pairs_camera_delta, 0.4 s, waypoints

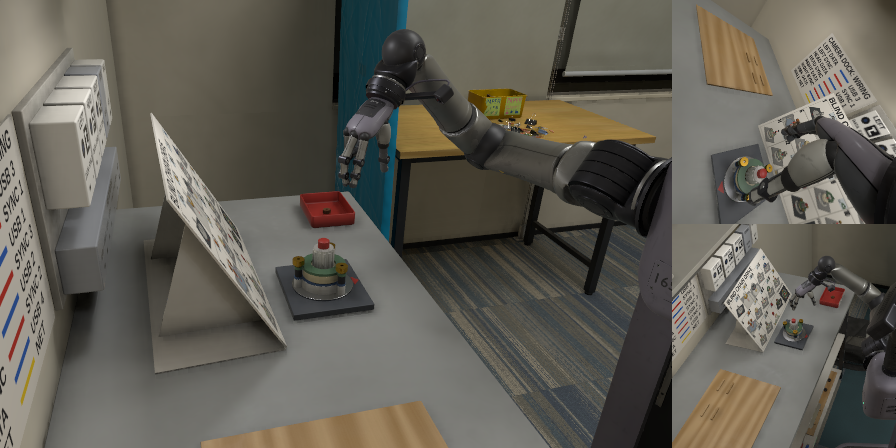R 50 -82 898, -3 91 42, -65 31 -70, 79, tips 13 -6 105, 20 85 106, 6 85 106, -8 34 55. Base. Camera 546, 4 -90 -43

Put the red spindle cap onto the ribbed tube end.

position x=+2 y=-1 z=+0 rotation rx=+0.0 ry=+0.1 rz=-0.3 grip=+1 thumb thumb_x=+0 thumb_y=+0 thumb_z=+0 index index_x=+0 index_y=+0 index_z=+0 middle middle_x=+0 middle_y=+0 middle_z=+0 ring ring_x=+0 ring_y=+0 ring_z=+0 | base forward=+0 left=+0 turn_left=+0.0
